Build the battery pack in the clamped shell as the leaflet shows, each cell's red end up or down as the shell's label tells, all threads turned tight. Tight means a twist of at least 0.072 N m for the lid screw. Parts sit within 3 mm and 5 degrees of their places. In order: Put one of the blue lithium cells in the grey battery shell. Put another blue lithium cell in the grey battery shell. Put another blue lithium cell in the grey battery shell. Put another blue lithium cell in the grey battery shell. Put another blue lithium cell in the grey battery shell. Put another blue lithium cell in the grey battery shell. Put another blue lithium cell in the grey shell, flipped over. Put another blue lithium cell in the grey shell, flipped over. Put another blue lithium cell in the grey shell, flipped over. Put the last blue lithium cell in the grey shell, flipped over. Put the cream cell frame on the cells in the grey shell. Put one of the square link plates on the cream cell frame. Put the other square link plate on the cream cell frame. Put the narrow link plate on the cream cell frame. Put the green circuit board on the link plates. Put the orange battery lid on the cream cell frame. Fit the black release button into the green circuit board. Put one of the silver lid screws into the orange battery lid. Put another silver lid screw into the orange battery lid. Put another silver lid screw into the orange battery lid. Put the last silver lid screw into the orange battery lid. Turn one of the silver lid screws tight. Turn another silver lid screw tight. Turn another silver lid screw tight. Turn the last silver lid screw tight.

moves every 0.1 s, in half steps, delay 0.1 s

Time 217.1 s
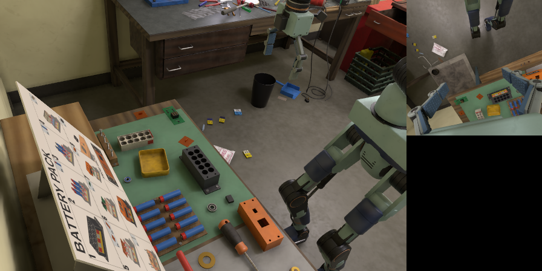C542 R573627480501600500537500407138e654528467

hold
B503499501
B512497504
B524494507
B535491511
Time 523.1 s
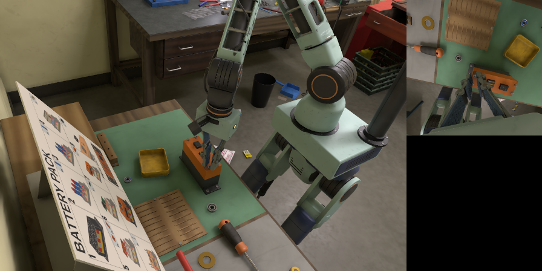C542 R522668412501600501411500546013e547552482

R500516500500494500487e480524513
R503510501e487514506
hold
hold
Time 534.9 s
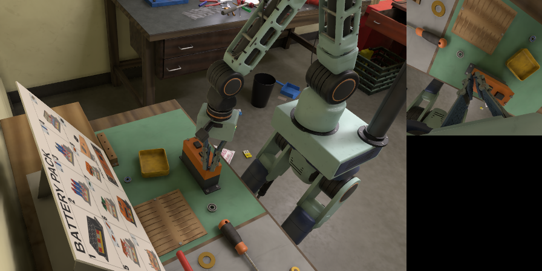C542 R523669413500600501409500541008e571532437

R502502499500582500500
R502502499500552500500
hold
hold
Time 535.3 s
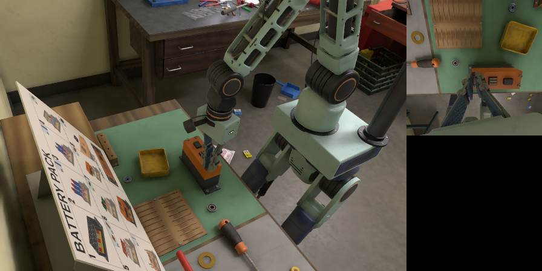C542 R523670412500600501431500572008e572532435

hold
R502502499500500500510
R502502499500500500506
hold
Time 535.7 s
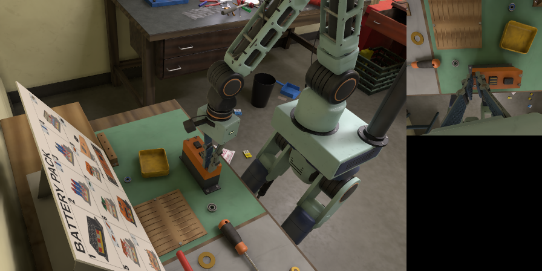C542 R523669412500600501431500572016e572532435

hold
R501496502
R501486502
R498482504500474500500
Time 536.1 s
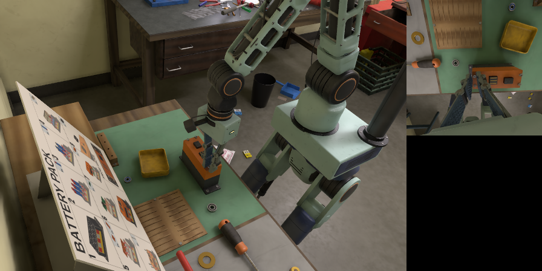C542 R523668413500600501431500572014e574531436

R492488510500426500500
R489496516499392498500
R489500519499382498500
R490500518500380500500
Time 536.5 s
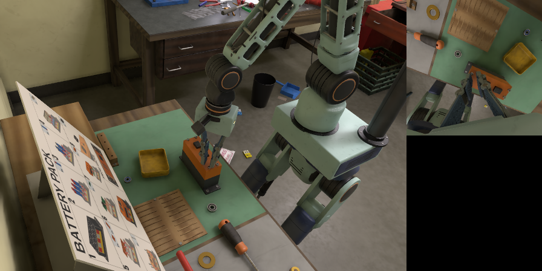C542 R521667415501600500401501512014e573531439

R490500518500380500500
R490500518500382500500
R490500518500382500500
R490500518500380500500
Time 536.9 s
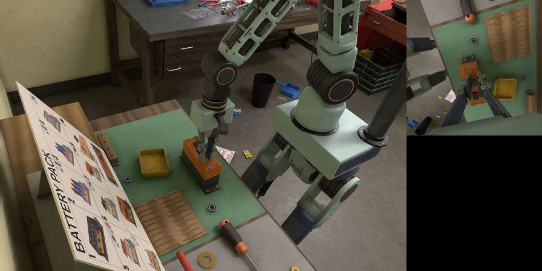C542 R519667419501600500428501430014e571531443

R490500518500380500500e488502526
R489500516500380500500e488504529
R489500519500382500500
R490500518500382500500
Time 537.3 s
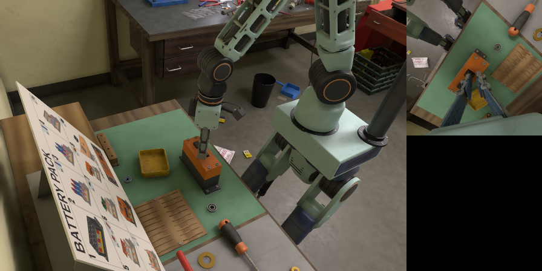C542 R517667423501600501509501400014e569532448

R490500518500382500500
R490500518500382500500
R489500516500382500500
R490500518500380500500
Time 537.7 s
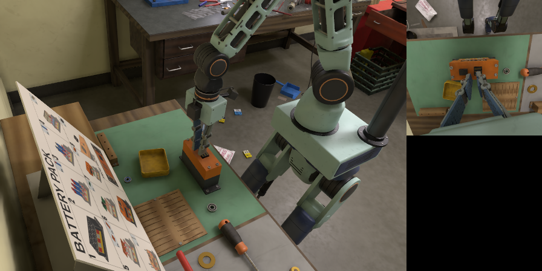C542 R514667427501600501583500444014e567532453

R490500518500380500500
R490500518500382500500
R490500518500382500500e489508538
R490500518500380500500e487510544
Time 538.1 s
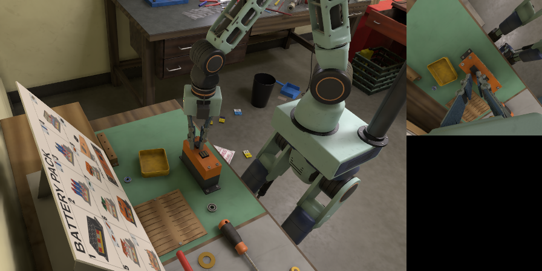C542 R512667431501600501596499529014e565534460

R489498519500380500500e490512544
R489500516500382500500e490514544
R490500518500380500500
R490500518500382500500
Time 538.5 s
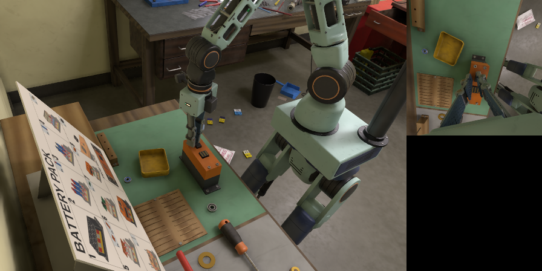C542 R510666434501600501547499588014e563536468

R490500518500382500500
R490500518498384501500
R493502519499380498500e482550590
R493500514500408500500e479560597
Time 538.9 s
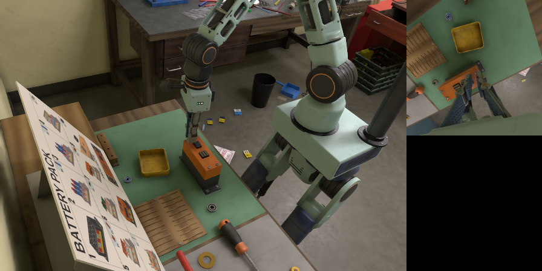C542 R508666438501600501460499592014e561540479

R493500507498458501500e488536555
R500500500500490500500e495510515
Re499500498
hold
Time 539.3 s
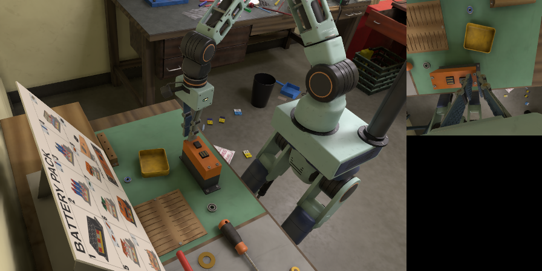C542 R507666439501600501435500576014e558548492

R500504500500498500500
R498508497500494500500e488514510
R498512497500492500500e483524518
R497516499499494498500e482524516
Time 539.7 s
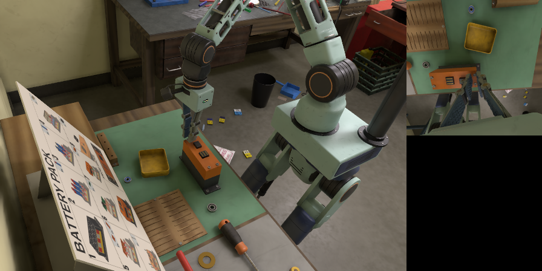C542 R507668439501600501432500573014e556551494

R499514498500496500486e486518511
Re493508504
R502502499500500500500
hold
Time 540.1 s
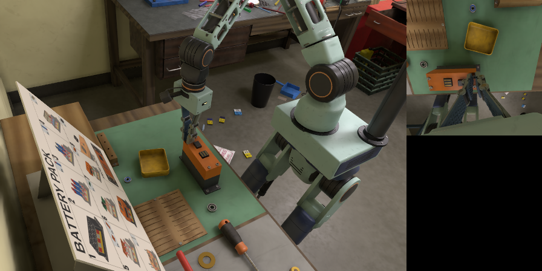C542 R506670439501600501431499572009e554553495

R502500499499526498500
R502500499500572500500
R502500499500604500500
R501500497502614499500
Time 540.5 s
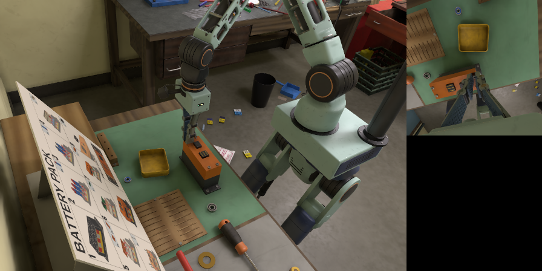C542 R506670439501600501470500595008e556549490

R501500497502612499500
R501500497503614501500
R502500499503616501500
R502500499502612499500
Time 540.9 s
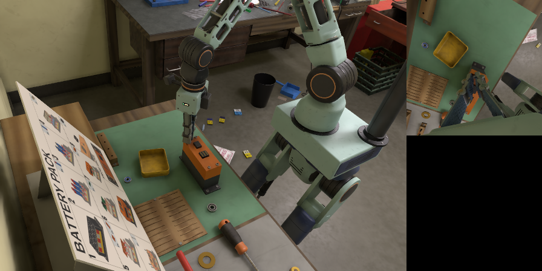C542 R506670439501600501552499586008e558542479

R502500499500614500500e507482460
R502500499503614501500
R502500499502614499500
R502500499500614500500
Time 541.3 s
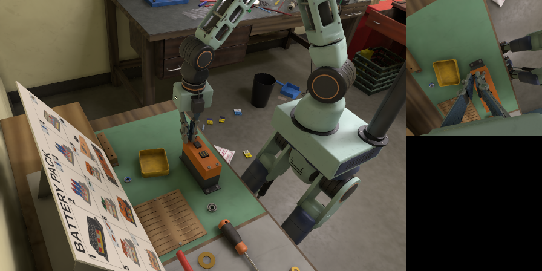C542 R506670439501600501598499518008e560538470

R502500499500616500500
R502500499502614499500
R502500499502616499500e503494472
R502500499502614499500
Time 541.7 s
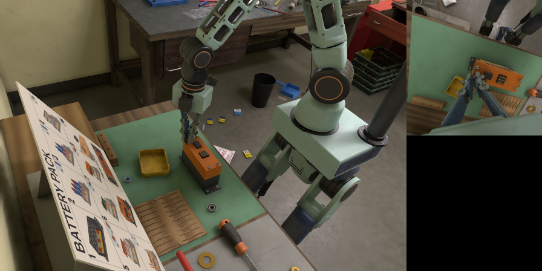C542 R506670439501600501578500437008e561536462

R502500499500616500500
R502500499500614500500
R502500499502614499500
R502500499502614499500
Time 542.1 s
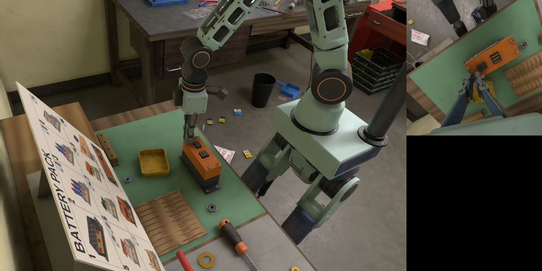C542 R506669439501600501503501400008e562535456

R502502499503614501500
R502502499501612502500e503498482
R502502499500612500500
R500502500500614500500
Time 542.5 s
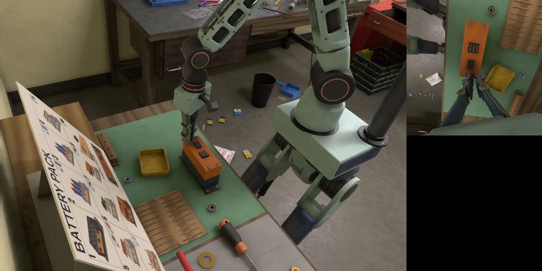C542 R506669439501600501427501432008e563534451

R502502499502614499500
R500502500503616501500
R500502500501616502500
R500502500501614502500
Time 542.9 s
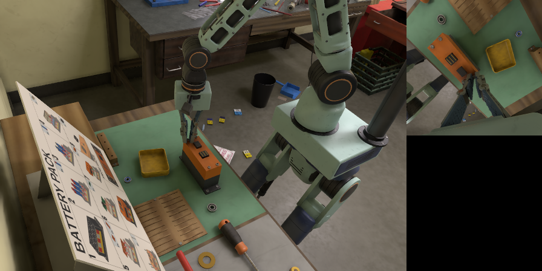C542 R507669439501600501400501499008e563534447

R500502500500616500500e501502483
R500502500500614500500
R500502500503612501500
R500502500503614501500
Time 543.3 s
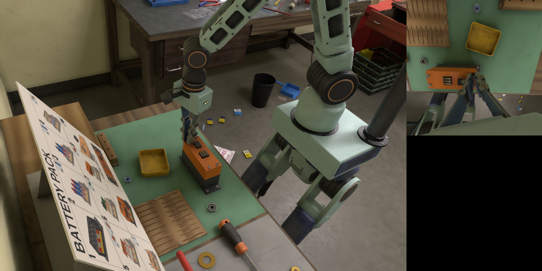C542 R507669439501600500434500575008e564534443

R500500500501590502500
R500500500500544500500
hold
hold
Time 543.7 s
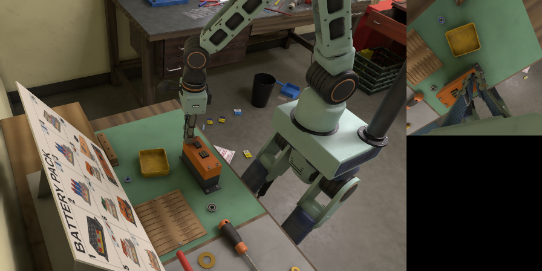C542 R507669439501600501480500598008e564534439

R500502500500500500510
R500502500500500500506
hold
R500502500
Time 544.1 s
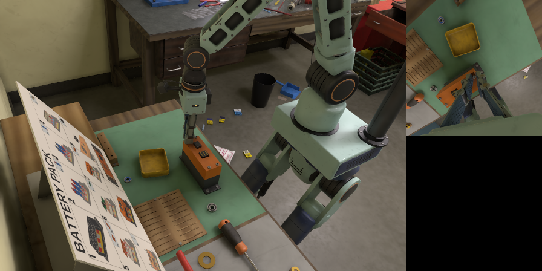C542 R507669439501600501480500598014e564534439

R500500500
R500490500
R500480500500492500500
R500484500500452500500
R500494500500410500500
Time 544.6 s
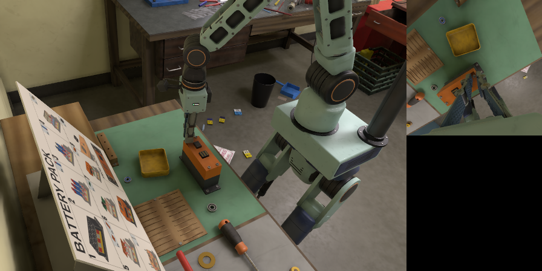C542 R507667439501600501474500597014e566533440

R500500500500388500500
R500500500499388498500
R500500500499388498500
R498500501499388498500
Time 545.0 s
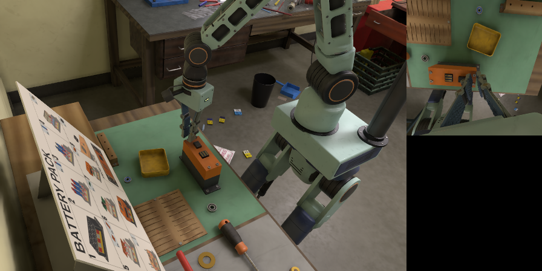C542 R507667439501600501412501547014e566533444

R500500500500388500500
R500500500500386500500
R500500500499386498500
R500500500499386498500e495500525
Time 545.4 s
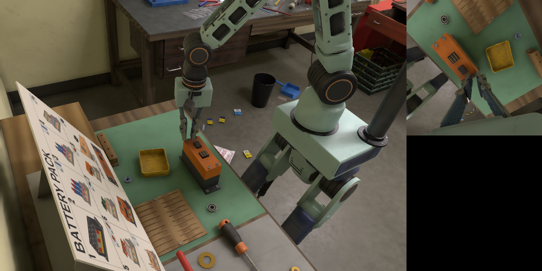C542 R507667439501600501406501465014e565533447

R499500498499388498500
R500500500499388498500
R500502500500388500500
R500500500500386500500
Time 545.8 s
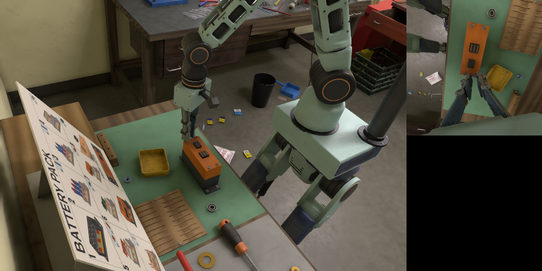C542 R506667439501600501464502407014e564533452

R500500500499386498500
R500500500499388498500
R500500500499386498500
R500500500500386500500e497506528
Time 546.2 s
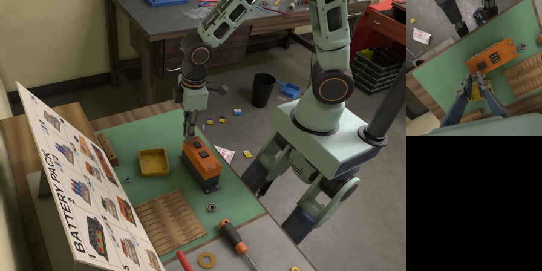C542 R506667439501600501546501411014e564534456

R500500500500384500500
R500500500499386498500
R499500498499388498500
R500500500499386498500
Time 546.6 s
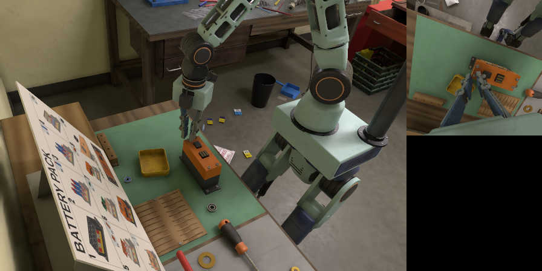C542 R506667439501600501597499477014e563535462

R500500500500386500500
R500500500498386501500
R500500500497388499500e493512540
R500500500499386498500
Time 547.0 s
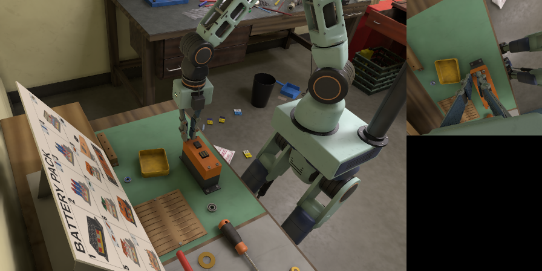C542 R506667439501600501581499558014e562537469

R500502500500388500500
R502500499500388500500
R502500499499384498500
R500500500499388498500e488528552
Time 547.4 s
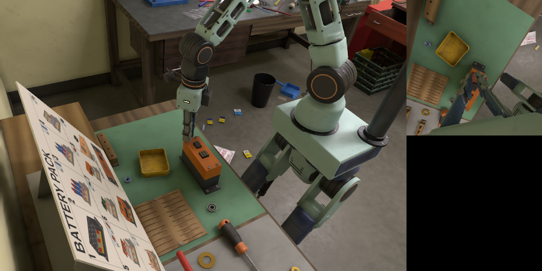C542 R507666439501600502509498600014e560540478

R500502500497388499500e485538566
R501502502497396499500e479560589
R500500500498434501500e481552571
R498500501500476500500
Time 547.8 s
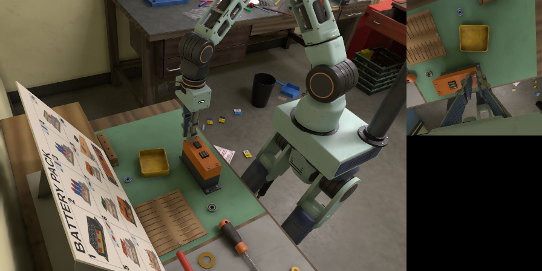C542 R506667439501600501436500577014e556550493

hold
hold
R499506503e497510507
R501512502e493518514
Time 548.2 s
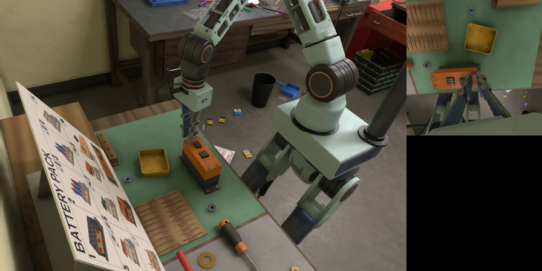C542 R506667439501600501433500574014e555552494

R500516500e489520516
R500514500500500500486e490518514
R500510500e494510509
R500504500
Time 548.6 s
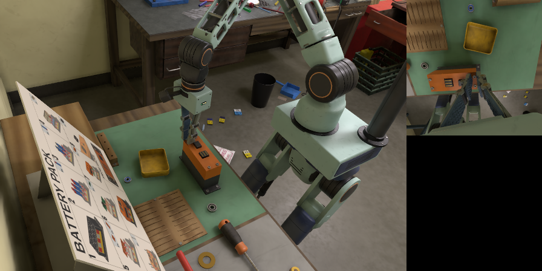C542 R506669439501600501433500574012e554555497

hold
R502504499500508500500
R500504500500548500500
R499504498500590500500
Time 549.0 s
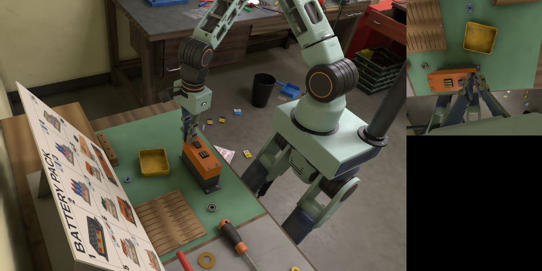C542 R506670439501600501438500578008e554554495

R499504498500612500500
R499504498502614499500
R499504498502616499500
R499502498503614501500
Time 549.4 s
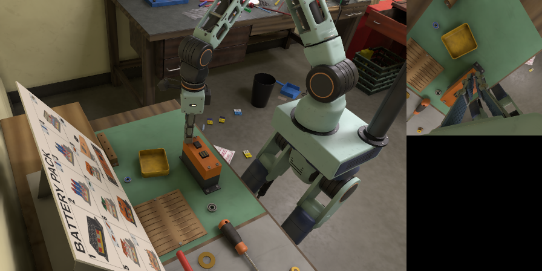C542 R506670439502600500514499599008e557546485

R499504498503614501500e508474452
R500504500503616501500
R500504500502614499500
R500504500502616499500
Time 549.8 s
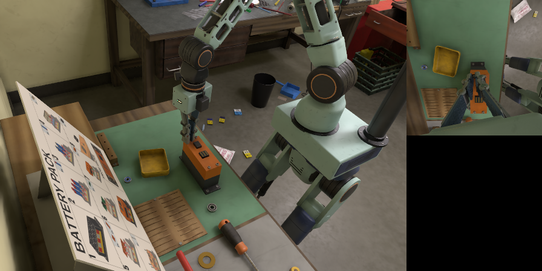C542 R506670439501600501583499556008e559540475

R500504500502616499500
R500504500502616499500
R500504500502614499500e502490466
R500504500502616499500
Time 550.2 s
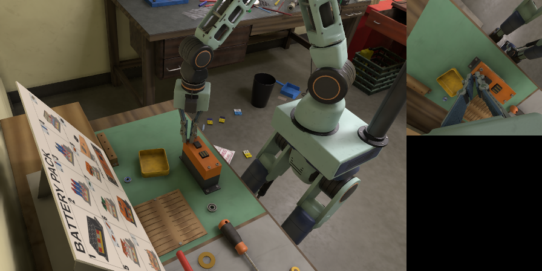C542 R506670439501600500597499474008e560537467

R500504500502616499500
R500504500502616499500
R500504500502614499500
R500504500502616499500e501496476
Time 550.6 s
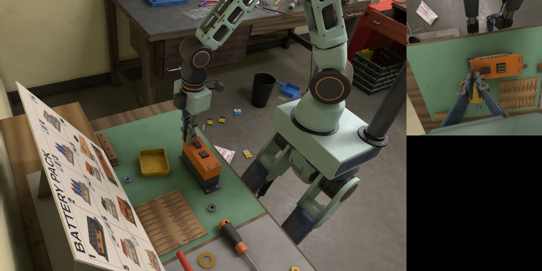C542 R506670439501600500544500410008e561535459

R500504500503614501500
R500504500503614501500
R500504500502614499500
R500504500500616500500
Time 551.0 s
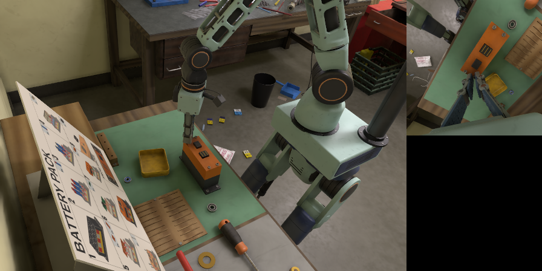C542 R506669439501600501461501408008e562535454

R500504500503616501500
R500504500503616501500e500500481
R500504500500616500500
R498504501500616500500
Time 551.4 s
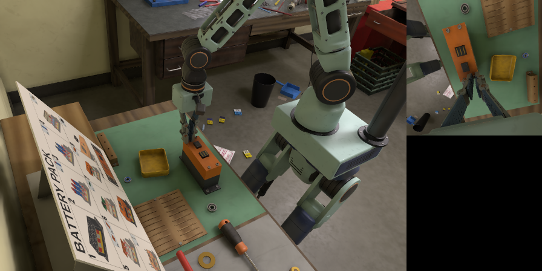C542 R506669439501600501405502469008e563534450

R498504501503614501500
R498504501503616501500
R498504501501614502500
R498504501501614502500
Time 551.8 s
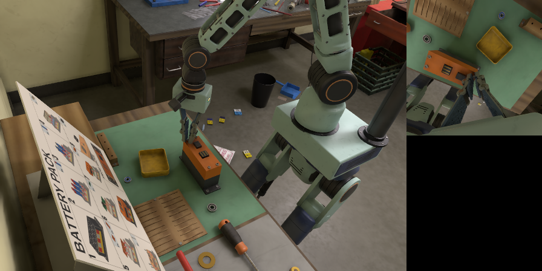C542 R507669439502600501414501551008e563534444

R498504501503614501500e500502481
R498504501503606501500
R498504501501568502500
R498504501501526502500
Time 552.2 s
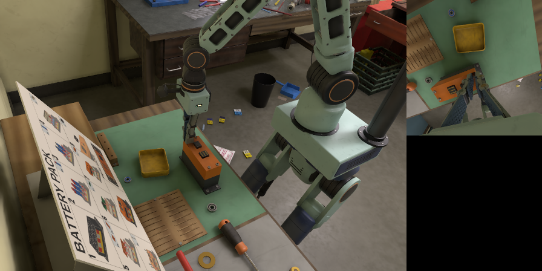C542 R507669439502600501475500597008e564534441

hold
hold
R497504502500500500510
R497504502500500500506
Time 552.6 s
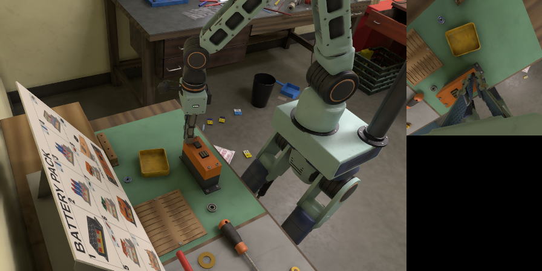C542 R507669439501600501480499598008e564534441

hold
R499504498
R499502498
R499492498
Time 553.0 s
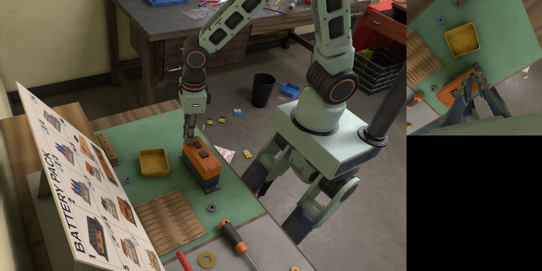C542 R506669439501600501480499598014e564534441

R499482498500492500500
R500484500500452500500
R500494500499410498500
R500500500499388498500
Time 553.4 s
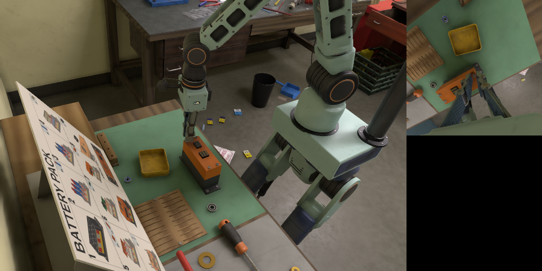C542 R506667439501600501457500590014e565533442

R499502498499386498500
R500500500500388500500
R500500500497388499500
R500500500497384499500
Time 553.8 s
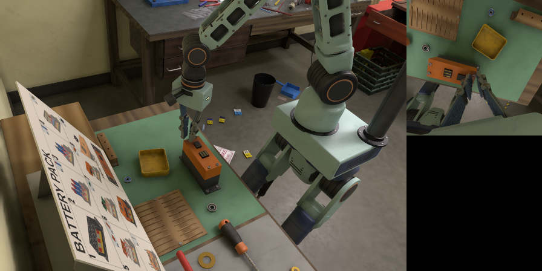C542 R506667439501600501404501528014e565533446

R500500500499386498500
R500500500500386500500
R500500500500386500500
R500500500499386498500
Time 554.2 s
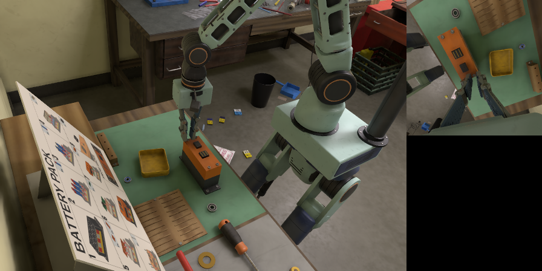C542 R506667439501600501416502446014e565533450

R500500500499386498500
R500500500497388499500
R500500500497386499500e494502528
R500502500499386498500
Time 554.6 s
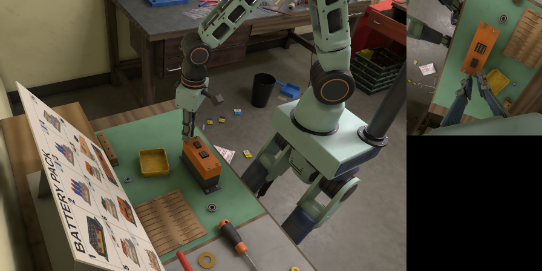C542 R506667439501600501486501401014e564534454

R500502500500386500500
R500500500500386500500
R500498500499388498500
R500500500499386498500
